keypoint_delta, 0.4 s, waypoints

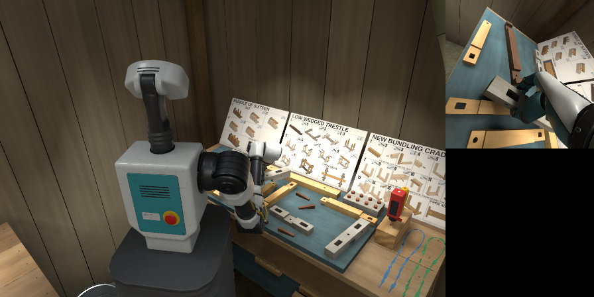R 110 844 1275, 4 100 3, -41 -1 91, 34, tips 15 19 124, 25 68 125, 7 68 125, -10 42 56, -22 42 51. Base. Camera 960, -3 47 88, 100 7 0

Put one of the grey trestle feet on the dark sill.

R430499568508500534489500483t504538486i497479493m499481492r500500500l501499501 B500500500
